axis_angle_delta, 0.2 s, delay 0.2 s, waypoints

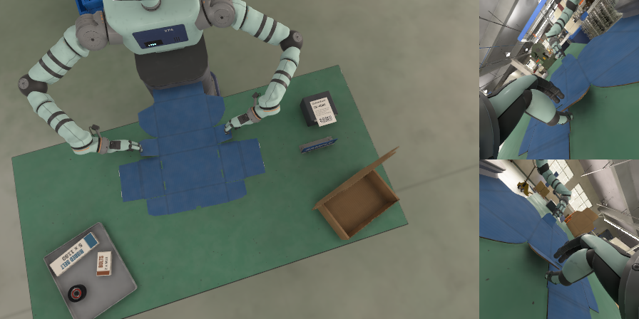R 463 -209 57, 7 34 -94, 19 92 35, 29, tips 13 18 104, 18 60 105, 4 60 105. L 460 195 57, 8 -34 -94, -20 92 -35, 30, tips 13 -18 105, 18 -61 105, 4 -61 105. Base. Camera 891 132 1259, -24 5 -97, 21 98 0

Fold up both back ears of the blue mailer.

right position: 0.2 -0.2 -0.1; rotation: -0.98 -0.21 -0.01 0.1; gripper: 3.0; thumb: 0.0 0.1 0.0; index: 0.0 0.0 0.0; middle: 0.0 0.0 0.0
left position: 0.2 0.2 -0.1; rotation: 0.97 -0.14 -0.17 0.2; gripper: 2.9; thumb: 0.0 0.0 0.0; index: 0.0 0.0 0.0; middle: 0.0 0.0 0.0
base: 0.0 -0.1 0.0
